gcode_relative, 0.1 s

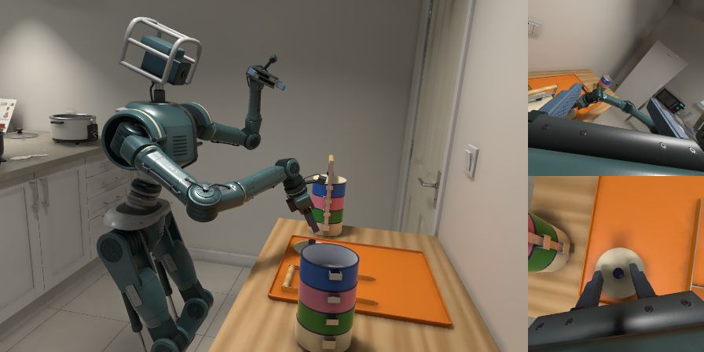R 585 -61 91, 43 17 -89, 35 -94 0, 45. L 362 207 532, 45 -89 -13, -81 -46 37, 110. Base. Camera 669 -1280 544, -20 95 -24, 98 21 5

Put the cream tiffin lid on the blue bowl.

T1 G91 G1 X-0.9 Y0.3 Z-8.8
